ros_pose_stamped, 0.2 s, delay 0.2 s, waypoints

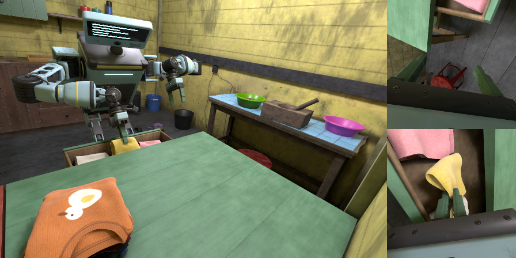R 602 -148 767, 55 1 -84, 84 -2 55, 8. L 544 182 901, 47 -1 -88, -88 1 -47, 97. Base. Camera 1351 -446 1203, -66 63 -41, 65 75 12
right_pose: {position: {x: 0.6024, y: -0.1475, z: 0.7667}, orientation: {x: 0.682, y: 0.674, z: 0.206, w: 0.197}}
right_gripper: {position: 0.0083}
left_pose: {position: {x: 0.5443, y: 0.1820, z: 0.9007}, orientation: {x: -0.683, y: 0.689, z: -0.173, w: 0.170}}
left_gripper: {position: 0.0966}
base: {forward: 0.0000, left: 0.0000, turn_left: 0.000}

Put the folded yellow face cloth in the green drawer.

right_pose: {position: {x: 0.5899, y: -0.1469, z: 0.7466}, orientation: {x: 0.695, y: 0.687, z: 0.153, w: 0.148}}
right_gripper: {position: 0.0041}
left_pose: {position: {x: 0.5444, y: 0.1814, z: 0.9007}, orientation: {x: -0.684, y: 0.689, z: -0.169, w: 0.168}}
base: {forward: -0.0001, left: 0.0000, turn_left: 0.000}
